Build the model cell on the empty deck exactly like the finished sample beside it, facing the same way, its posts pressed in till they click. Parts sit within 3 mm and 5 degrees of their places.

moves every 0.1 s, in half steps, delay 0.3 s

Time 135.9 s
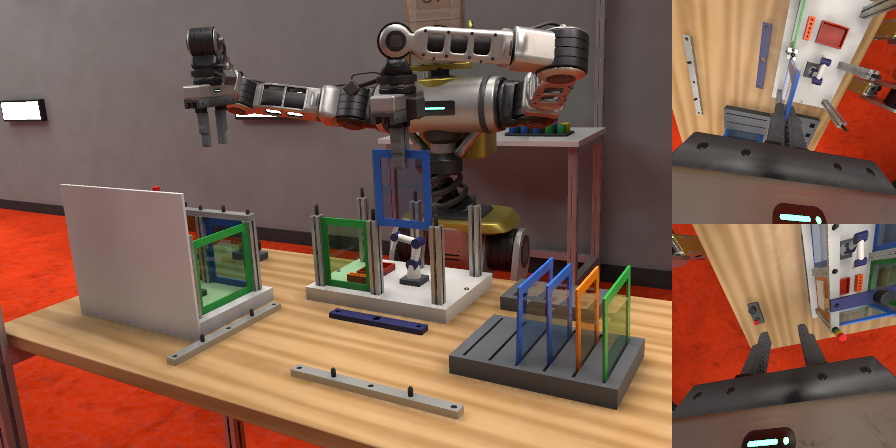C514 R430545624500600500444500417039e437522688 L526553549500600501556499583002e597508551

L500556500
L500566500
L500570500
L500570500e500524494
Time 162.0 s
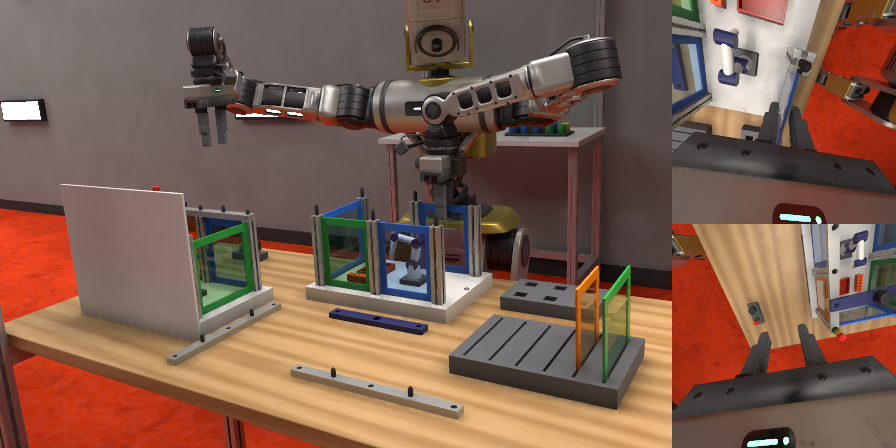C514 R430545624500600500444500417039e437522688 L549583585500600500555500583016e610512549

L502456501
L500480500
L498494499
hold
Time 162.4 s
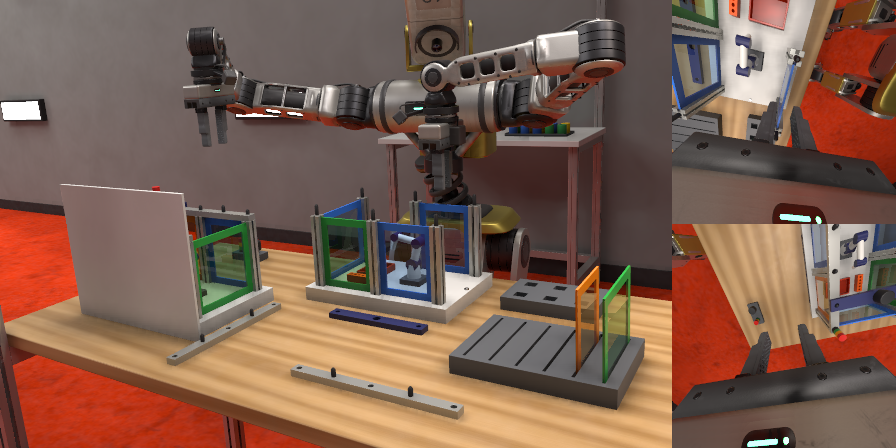C514 R430545624500600500444500417039e437522688 L550568585500600500555500583020e613506552

hold
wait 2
B500500497
B500500487
B500500471
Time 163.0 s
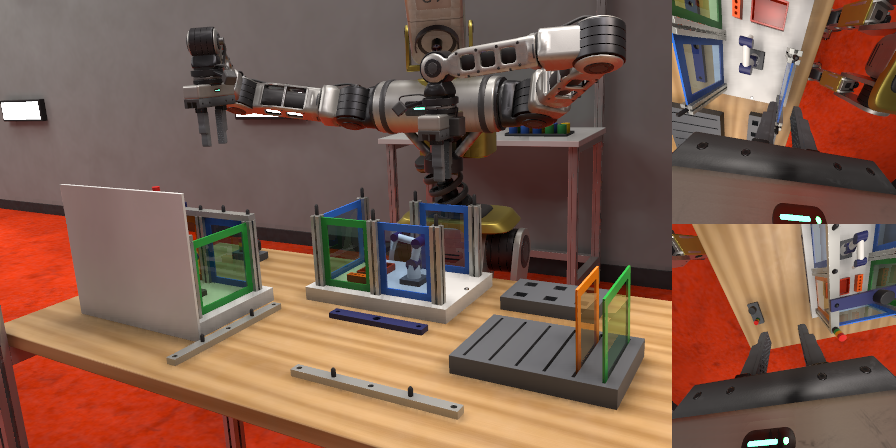C514 R430545624500600500444500417039e437522688 L549566585500600500555500583020e613505552

R499500502 B500500455
R499500504 B500500443
B500500436
R499500502 B500500435
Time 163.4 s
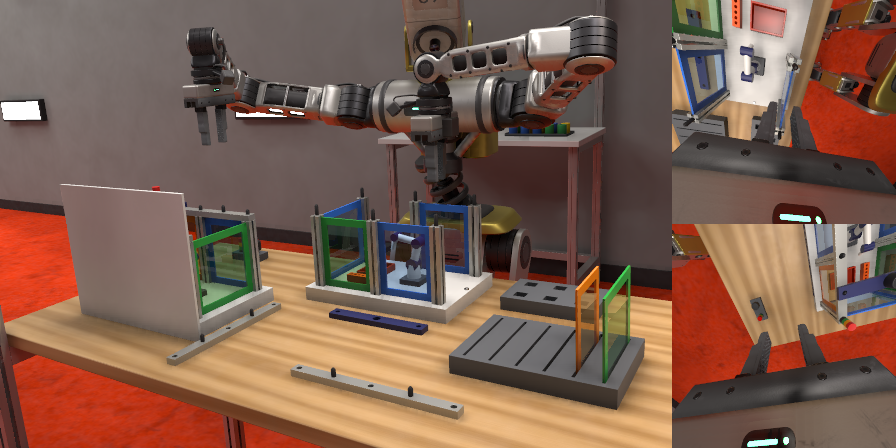C514 R428545635500600500437500422039e440522699 L543566586500600500562500578020e604505548

L498500499500502500500 B500500440
B500500450
R501500498 L500500500500500500500 B500500463
B500500479
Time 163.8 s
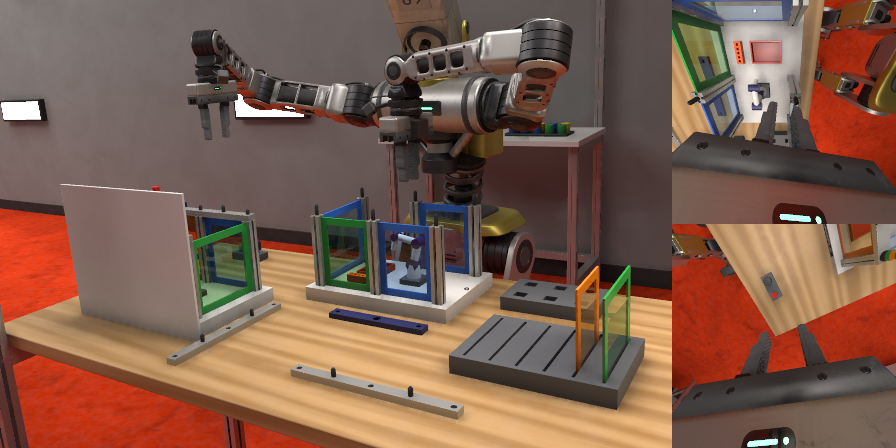C514 R426545662500600500423500436039e450522722 L530566592500600500576500564020e582505542

L503500499
R499500496
hold
hold
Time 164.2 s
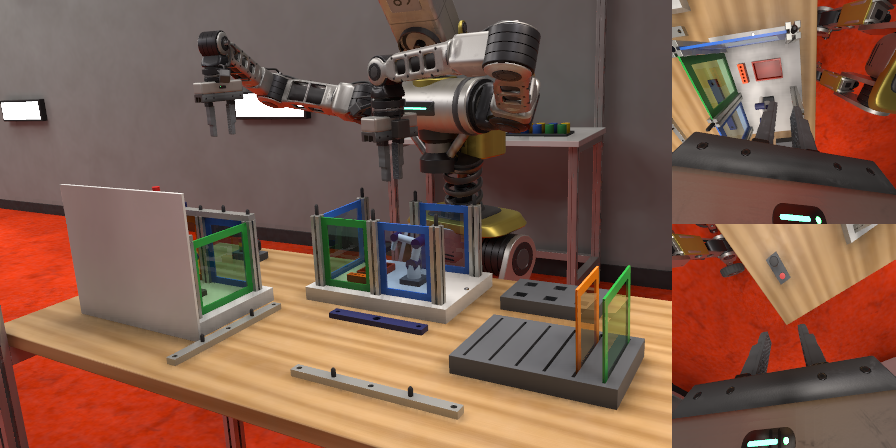C514 R426545673500600500419500442039e455522731 L525566594500600500581500559020e573505541

hold
hold
L508500484500492500500
L518500466500484500500
L529502444500474500500
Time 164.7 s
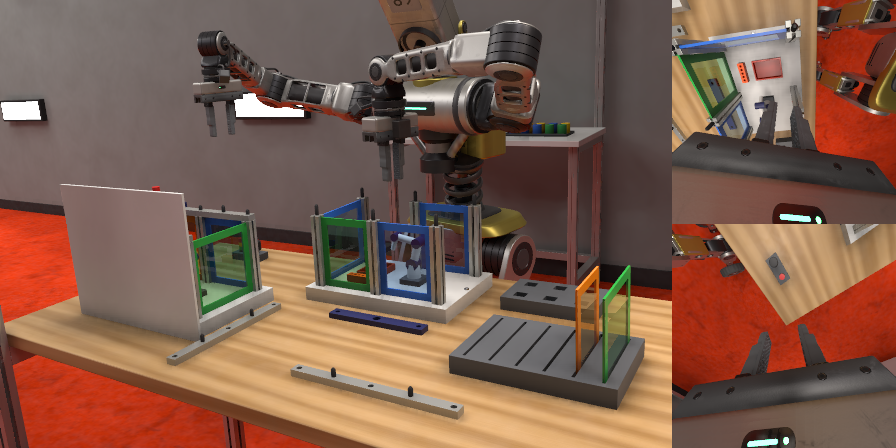C514 R426545672500600500419500441039e455522730 L525566594500600500581500559020e574505541

L537502426500464500500
L547502408500456500500
L554502394500450500500
L556502388498448499500e612538506
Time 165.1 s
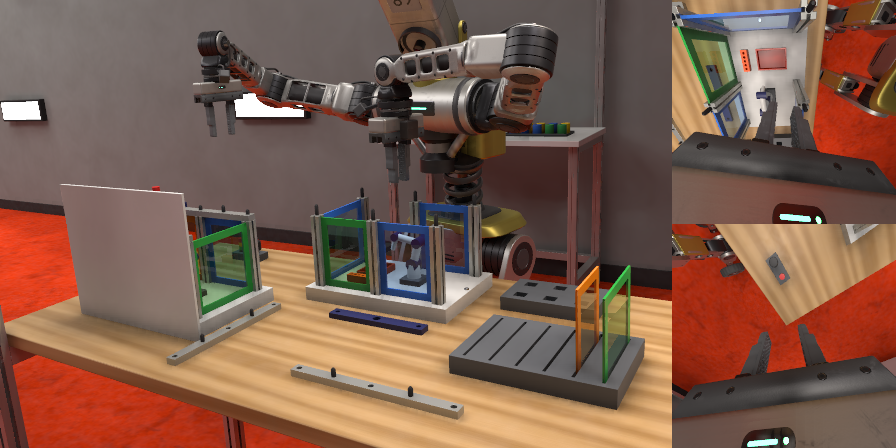C514 R426545672500600500419500441039e455522730 L530566585500600500571500571020e588509537

L557502386498446499500e602538515
L557500386498446499500e589542519
L559502385499446497500e575540521
L559502385498444499500e560534522
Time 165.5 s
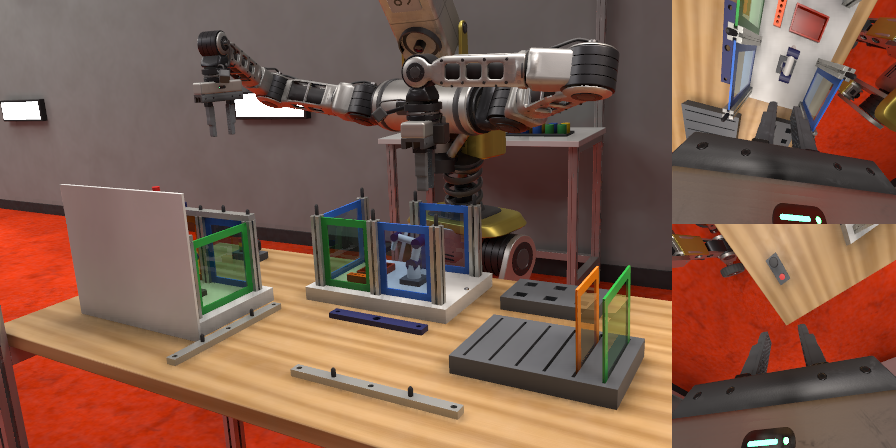C514 R426545672500600500419500441039e455522730 L542567562500600500540500592020e613519538

L557502384498444499500e548528520
L557500384498446499500
L557502384498446499500
L557502384498446499500
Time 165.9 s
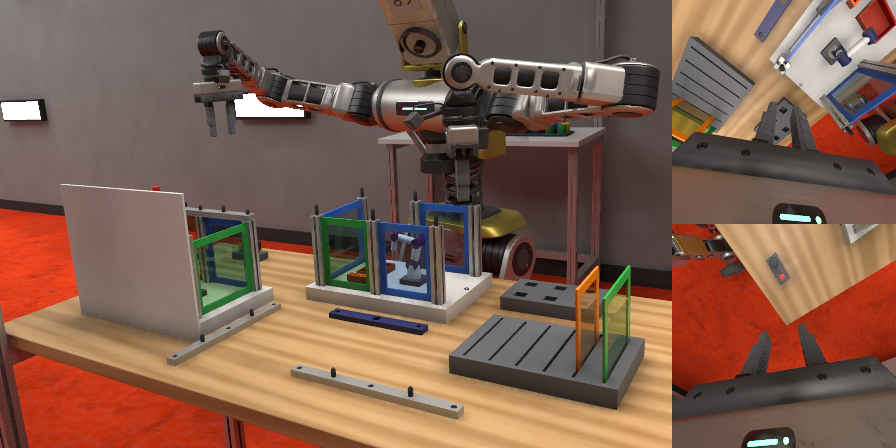C514 R426545672500600500419500441039e455522730 L555567537500600501498499600020e627527543

L557502384499446497500
L555500384498446499500
L555500385498446499500
L552502393498450499500
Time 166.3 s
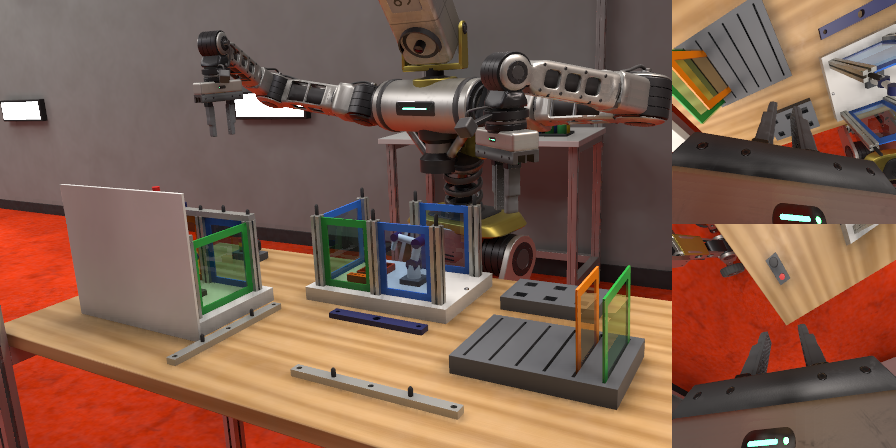C514 R426545672500600500419500441039e455522730 L568568512500600501458499591020e630529545

L544506405498456499500e467480485
L533518425498466499500
L522528446496476499500
L509540472496488499500
